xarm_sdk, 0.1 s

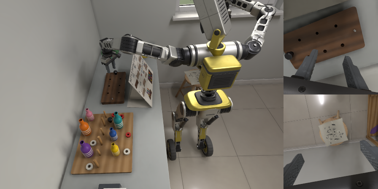R 496 -238 363, 0 0 -100, 0 100 0, 110. L 227 638 243, 0 -1 -100, -79 61 0, 50. Base. Camera -777 469 1003, 69 -3 -73, -9 -99 -5
right.set_servo_cartesian([496.0, -237.7, 363.4, -180.0, 0.1, -180.0])
right.set_gripper_position(850)
left.set_servo_cartesian([226.7, 638.2, 242.8, -179.8, -0.5, -127.9])
left.set_gripper_position(385)
base.move(0.0, 0.0, 0.0)

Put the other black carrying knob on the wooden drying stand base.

right.set_servo_cartesian([498.0, -238.3, 362.1, -180.0, 0.0, -180.0])
left.set_servo_cartesian([228.6, 637.8, 242.7, -179.9, -0.5, -128.0])
base.move(-12.6, 0.2, 0.5)
